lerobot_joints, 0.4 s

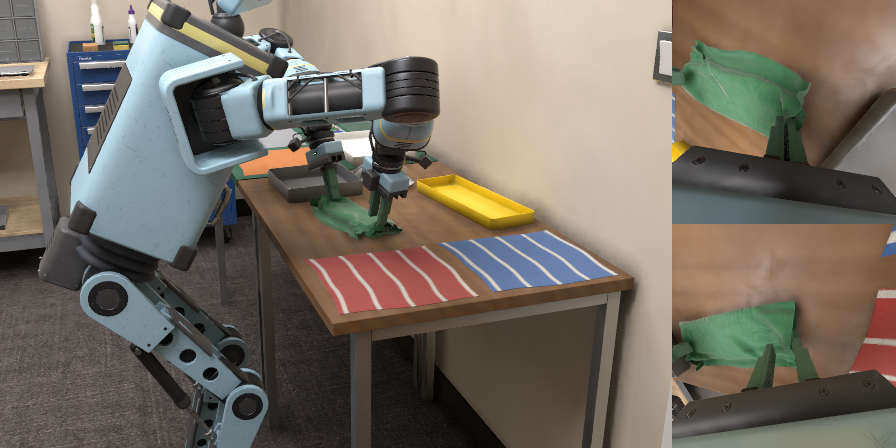R joints 132 37 -120 119 -84 51 -117, 412 -107 827, -6 27 -96, 21 -94 -27, 26. L joints 125 45 -118 133 -112 46 -74, 377 100 815, 10 -41 -91, -20 89 -42, 3. Torso joints 376. Base. Camera -146 -1612 1381, 28 90 -34, 95 -30 -1
{"right_j1.pos": 132.2, "right_j2.pos": 37.1, "right_j3.pos": -120.4, "right_j4.pos": 119.3, "right_j5.pos": -83.6, "right_j6.pos": 51.1, "right_j7.pos": -117.2, "right_grip.pos": 23, "left_j1.pos": 124.9, "left_j2.pos": 45.3, "left_j3.pos": -118.4, "left_j4.pos": 132.9, "left_j5.pos": -111.7, "left_j6.pos": 45.6, "left_j7.pos": -74.0, "left_grip.pos": 2, "t1.pos": 376.4, "forward.pos": 0.0, "left.pos": 0.0, "turn_left.pos": 0.0}

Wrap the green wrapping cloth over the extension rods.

{"right_j1.pos": 134.0, "right_j2.pos": 30.5, "right_j3.pos": -121.1, "right_j4.pos": 119.2, "right_j5.pos": -86.4, "right_j6.pos": 55.1, "right_j7.pos": -109.3, "right_grip.pos": 23, "left_j1.pos": 125.6, "left_j2.pos": 43.0, "left_j3.pos": -118.1, "left_j4.pos": 132.2, "left_j5.pos": -110.1, "left_j6.pos": 48.0, "left_j7.pos": -73.0, "left_grip.pos": 5, "t1.pos": 376.4, "forward.pos": 0.0, "left.pos": 0.0, "turn_left.pos": 0.0}
